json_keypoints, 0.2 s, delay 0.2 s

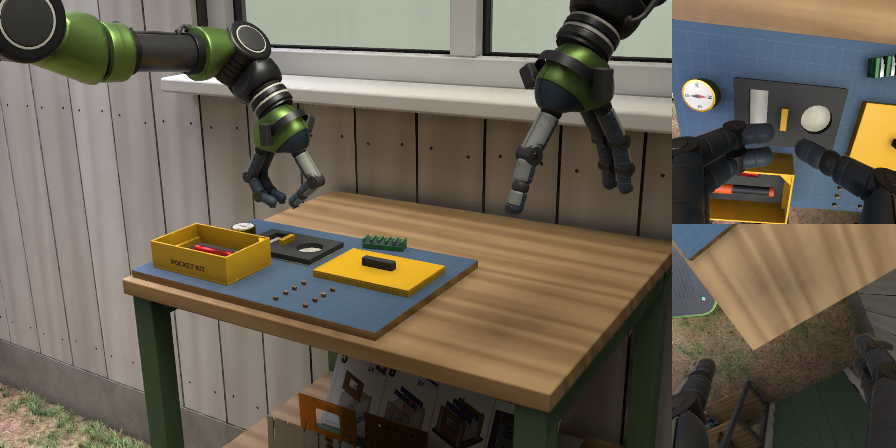R 644 -187 989, 0 0 -100, 100 0 0, 126, tips 0 -75 146, 12 74 147, -12 74 147. L 519 268 881, 0 0 -100, 45 -90 0, 17, tips 0 18 129, 12 -16 131, -12 -16 131. Base. Camera 9 -823 1237, 46 84 -31, 87 -49 -4
{"right": {"points": [644.5, -187.0, 1109.2, 571.1, -187.1, 989.4, 717.2, -187.1, 989.0], "thumb": [0.0, -74.8, 145.6], "index": [11.5, 73.6, 146.7], "middle": [-11.5, 73.6, 146.7]}, "left": {"points": [519.3, 267.6, 1000.7, 527.5, 251.1, 880.7, 511.1, 284.1, 880.7], "thumb": [0.0, 17.7, 129.1], "index": [11.5, -16.3, 130.5], "middle": [-11.5, -16.1, 131.1]}, "base": [0.0, 0.0, 0.000]}

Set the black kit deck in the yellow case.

{"right": {"points": [644.6, -187.3, 1109.2, 571.2, -187.2, 989.4, 717.3, -187.2, 988.9]}, "left": {"points": [519.2, 267.0, 989.1, 527.3, 250.3, 869.1, 510.8, 283.6, 869.1], "thumb": [0.0, 17.8, 129.0], "index": [11.5, -16.0, 130.4], "middle": [-11.5, -16.0, 131.2]}, "base": [0.0, 0.1, 0.000]}
